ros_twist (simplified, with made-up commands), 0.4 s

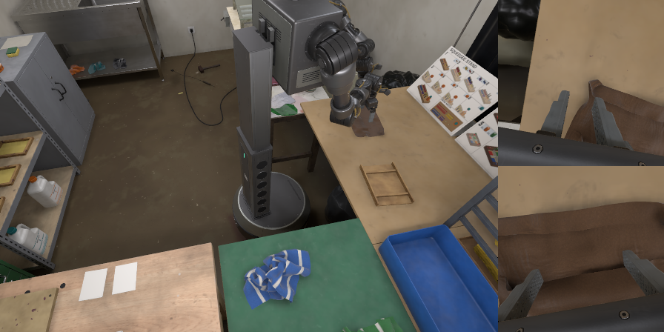R 534 -55 882, 17 -4 -98, -24 -97 0, 106. L 623 66 908, 38 -9 -92, -25 -97 0, 32. Base. Camera -466 -911 1864, 21 60 -77, 93 -37 -4

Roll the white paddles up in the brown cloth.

right_twist: {linear: {x: 0.022, y: -0.095, z: 0.026}, angular: {x: -0.04, y: -0.11, z: 0.00}}
right_gripper: {position: 0.070}
left_twist: {linear: {x: 0.011, y: -0.014, z: -0.014}, angular: {x: 0.00, y: 0.04, z: 0.00}}
left_gripper: {position: 0.032}
cmd_vel: {linear: {x: 0.000, y: 0.000}, angular: {z: 0.000}}
